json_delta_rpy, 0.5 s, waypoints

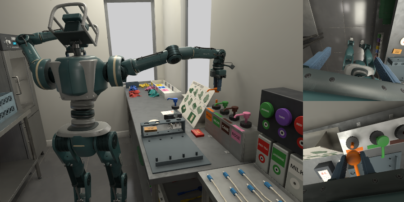R 176 -805 305, 1 1 -100, -97 -26 -1, 34. L 321 144 487, 0 0 -100, 0 -100 0, 110. Base. Camera -1061 -490 595, 96 8 -28, 7 -100 -5

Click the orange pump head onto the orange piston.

{"right": {"position": {"x": 4.5, "y": -1.9, "z": -33.6}, "rotation": {"roll": 0.0, "pitch": 0.0, "yaw": -0.5}, "grip": 0.22}, "left": {"position": {"x": 0.4, "y": -0.3, "z": -0.1}}, "base": {"forward": 0.2, "left": -0.1, "turn_left": 0.0}}
